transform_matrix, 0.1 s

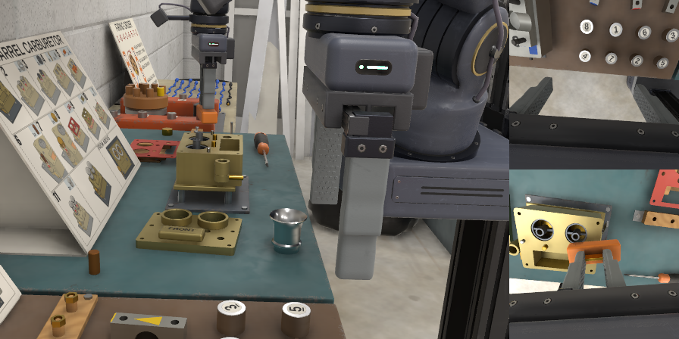R 383 -89 939, 0 -1 -100, 21 -98 1, 23. L 260 587 988, 0 0 -100, 0 -100 0, 110. Base. Camera 331 936 1128, -4 -95 -30, -100 3 5
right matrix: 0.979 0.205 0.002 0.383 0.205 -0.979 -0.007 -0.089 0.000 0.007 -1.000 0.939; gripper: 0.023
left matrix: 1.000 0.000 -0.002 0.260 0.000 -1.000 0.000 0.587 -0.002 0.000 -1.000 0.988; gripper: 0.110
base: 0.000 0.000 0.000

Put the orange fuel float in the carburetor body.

right matrix: 0.994 0.111 0.004 0.359 0.111 -0.994 0.000 -0.051 0.004 0.001 -1.000 0.942; gripper: 0.018
left matrix: 1.000 0.000 -0.002 0.260 0.000 -1.000 0.000 0.587 -0.002 0.000 -1.000 0.989
